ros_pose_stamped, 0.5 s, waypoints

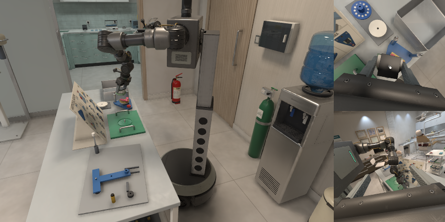R 433 -243 514, -2 100 -7, 100 2 -2, 110. L 517 47 156, 41 -16 -90, -36 -93 0, 63. Base. Camera -125 1345 749, 19 -85 -48, -98 -22 0
right_pose: {position: {x: 0.4333, y: -0.2425, z: 0.5141}, orientation: {x: -0.520, y: -0.517, z: -0.472, w: 0.490}}
right_gripper: {position: 0.1100}
left_pose: {position: {x: 0.5170, y: 0.0474, z: 0.1555}, orientation: {x: 0.958, y: -0.180, z: 0.221, w: 0.041}}
left_gripper: {position: 0.0631}
base: {forward: 0.0000, left: 0.0000, turn_left: 0.000}

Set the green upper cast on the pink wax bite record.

right_pose: {position: {x: 0.4333, y: -0.2432, z: 0.5139}, orientation: {x: -0.519, y: -0.517, z: -0.472, w: 0.490}}
left_pose: {position: {x: 0.5151, y: 0.0079, z: 0.1225}, orientation: {x: 0.915, y: -0.334, z: 0.213, w: 0.079}}
left_gripper: {position: 0.0534}
base: {forward: 0.0001, left: 0.0000, turn_left: 0.000}
